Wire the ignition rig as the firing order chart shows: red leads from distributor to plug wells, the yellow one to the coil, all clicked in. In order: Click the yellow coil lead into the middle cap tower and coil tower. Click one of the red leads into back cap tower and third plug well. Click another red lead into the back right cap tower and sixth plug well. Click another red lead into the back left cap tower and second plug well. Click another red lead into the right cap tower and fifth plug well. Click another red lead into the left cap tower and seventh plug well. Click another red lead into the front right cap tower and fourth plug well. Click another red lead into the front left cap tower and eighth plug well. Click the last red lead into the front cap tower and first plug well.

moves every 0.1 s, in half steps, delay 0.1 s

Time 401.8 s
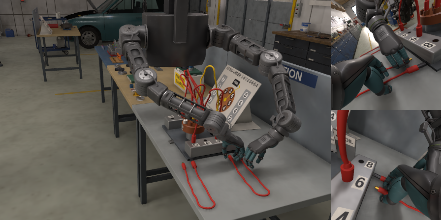C523 R579667520498599515599500515026t515526625i521567625m504567625r488568621e483592549 L598664503496599512595500531028t515475624i521432625m504431625r488432622e627576580

R496512499
R492512501
R496508501
R500504500
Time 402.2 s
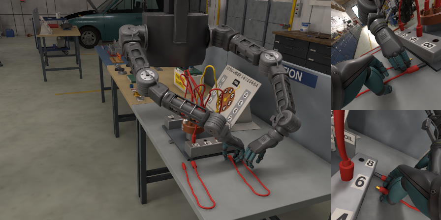C523 R578669520498599515599500515026t515526625i521567625m504567625r488568621e483593550 L597664503496599512595500531028t515475624i521432625m504431625r488432622e627576580

hold
hold
hold
R500504500
R500508500
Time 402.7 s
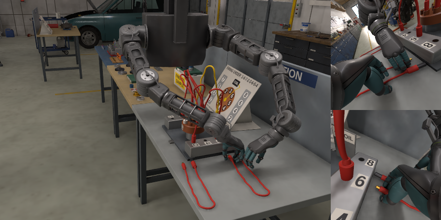C523 R578669520498599515599500515026t515526625i521567625m504566625r488568621e483593550 L598664503496599512595500531028t515475624i521432625m504431625r488432622e627576580

hold
hold
R496506501
Rt500501500m499503502
hold
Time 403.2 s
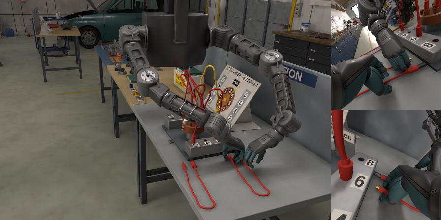C523 R578670520498599514599499515025t515526625i521567625m504565624r488568621e483593550 L598664503496599512595500531028t515475624i521432625m504431625r488432622e627576580

Rt500506500i500495500m500498501r500495500
R498508501m500497501
R498510501t500505500i500495500m500497501
Rt500505500i500495500m500497501r500495500
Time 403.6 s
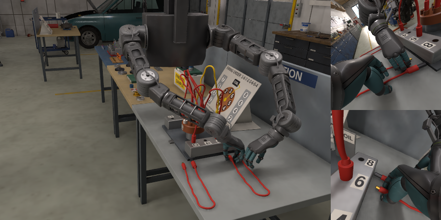C523 R579670520499599514599499515017t515531625i521563625m504563624r488563621e484593550 L598663503496599512595500531028t515475624i521432625m504431625r488432622e627576580

Rt500505500i500495500m500497501
Rt500503500i500495500m500497501r500495500
Rt499500500i500500499m500496501r500495500
Rt500508497i499496498m500501500
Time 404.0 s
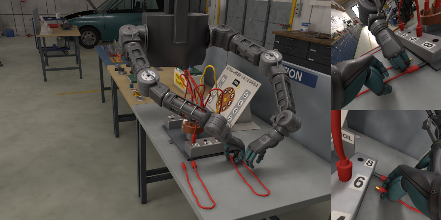C523 R579670520499599514599499515013t516532625i521560626m504561625r488558621e484593550 L598663503496599512595500531028t515475624i521432625m504431625r488432622e627576580

R492506501t501517494i499492497m500499499
R492498501t502526490i499487496m500497498
R494494502i499486495m500495498
hold
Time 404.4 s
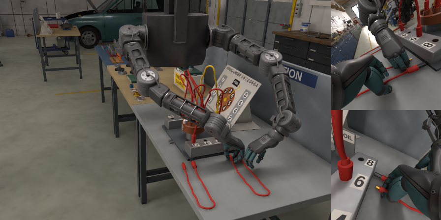C523 R578669520498599515599500515011t516536624i521561626m504561625r487556622e483593550 L597664503496599512595500531028t515475624i521432625m504431625r488432622e627576580

hold
hold
hold
hold
hold
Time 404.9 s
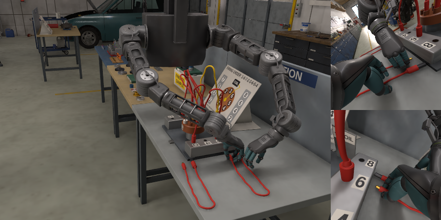C523 R578669521498599515599500515011t516536624i520561626m504561625r487557622e483593550 L598663503496599512595500531028t515475624i521432625m504431625r488432622e627576580

hold
R502498499
hold
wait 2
R495486491 L497500503
